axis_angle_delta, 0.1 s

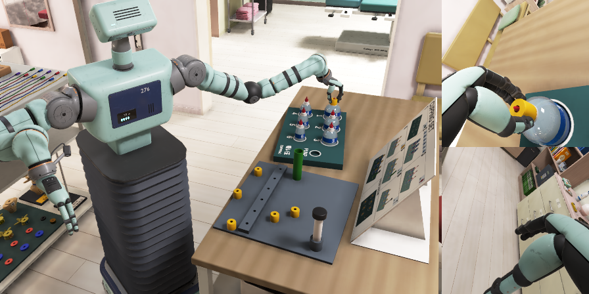R 428 -364 232, 0 0 -100, 100 0 0, 81, tips 13 -10 103, 18 89 104, 3 90 105. L 246 836 108, 2 0 -100, -23 -97 0, 20, tips 13 -21 104, 20 -53 106, 5 -55 105. Base. Camera 1306 -507 925, -69 48 -53, 59 81 -3

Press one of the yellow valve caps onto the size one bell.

right position: 0.0 0.0 0.0; rotation: 0.94 0.34 -0.08 0.1
left position: 0.0 0.0 -0.3; gripper: 0.5; thumb: 0.2 -1.6 -0.4; index: -0.2 0.8 -0.3; middle: 0.0 0.7 -0.3
base: 0.0 0.0 0.0
